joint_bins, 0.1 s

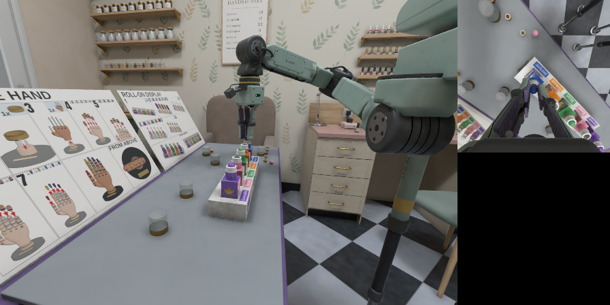R joints 85 105 -68 119 -66 101 -6, 581 -144 136, 0 0 -100, -71 70 0, 14. Torso joints 556. Base. Camera 497 505 263, 21 -94 -28, -97 -22 1

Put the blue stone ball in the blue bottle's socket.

128 128 128 128 128 128 128 0 128 128 128 128
